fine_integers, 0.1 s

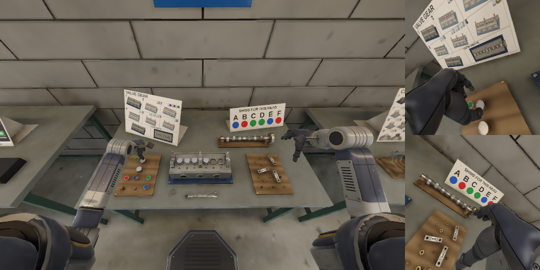R 467 -390 248, 0 0 -100, 100 0 0, 96, tips 15 -12 123, 21 106 124, 4 106 125, -13 107 122, -28 104 102. L 526 329 110, -1 4 -100, -98 -17 0, 25, tips 15 -19 124, 15 -75 126, 6 -43 74, -10 -40 66, -21 -39 60. Base. Head 0 49. Camera 111 0 743, 66 0 -75, 0 -100 0
46685,-39018,24750,22187,22206,46,9600,1495,-1205,12306,2111,10565,12424,395,10634,12532,-1255,10670,12162,-2815,10437,10222,52630,32908,11025,-23914,20051,501,2535,1487,-1886,12424,1515,-7520,12573,623,-4323,7423,-992,-4012,6606,-2142,-3873,5981,0,0,0,10,8513

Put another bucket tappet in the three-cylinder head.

46685,-38985,24745,22186,22202,42,9600,1492,-1200,12307,2112,10562,12425,393,10631,12533,-1256,10666,12164,-2815,10434,10224,52940,35451,8561,-24261,19985,62,2510,1492,-1894,12426,1516,-7569,12570,614,-4304,7394,-996,-4008,6596,-2119,-3869,5988,7,2,1,6,8513
